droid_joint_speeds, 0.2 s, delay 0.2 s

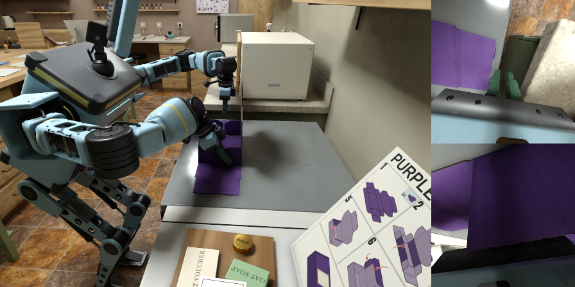R joints 132 30 -95 109 -119 78 -100, 594 -87 21, 58 4 -81, -6 100 0, 2. L joints 138 55 -95 101 98 -95 52, 525 309 35, -1 2 -100, -9 100 2, 14. Torso joints 285. Base. Camera 683 -836 491, -15 87 -48, 98 17 0

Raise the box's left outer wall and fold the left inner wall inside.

[0.00, 0.00, 0.00, 0.00, 0.00, 0.00, 0.00, 1.00, -0.05, -0.02, -0.01, -0.02, -0.04, 0.05, -0.01, 0.87, 0.000, 0.000, 0.000, 0.00]
